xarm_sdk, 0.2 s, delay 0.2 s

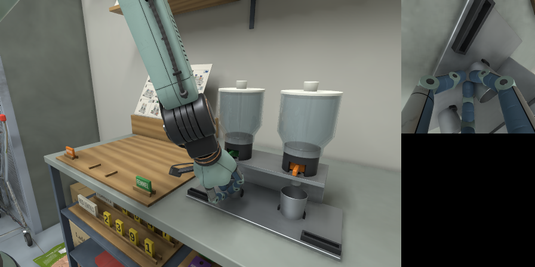R 432 -226 37, 57 -1 -82, 82 -1 57, 7, tips 0 -12 146, 10 5 146, -10 6 146. Base. Camera 18 -429 311, 80 54 -26, 56 -83 0
arm.set_servo_cartesian([432.2, -225.6, 37.2, 145.0, -0.1, 89.2])
arm.set_gripper_position(42)
arm.move_thumb(0.0, -12.0, 146.4)
arm.move_index(9.6, 5.1, 146.0)
arm.move_middle(-10.3, 5.6, 146.0)
base.move(0.0, 0.0, 0.0)

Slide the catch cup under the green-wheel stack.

arm.set_servo_cartesian([410.2, -225.5, 40.0, 145.0, -0.1, 89.2])
arm.set_gripper_position(59)
arm.move_thumb(0.0, -12.6, 146.9)
arm.move_index(11.7, 7.0, 146.3)
arm.move_middle(-11.0, 6.3, 147.2)
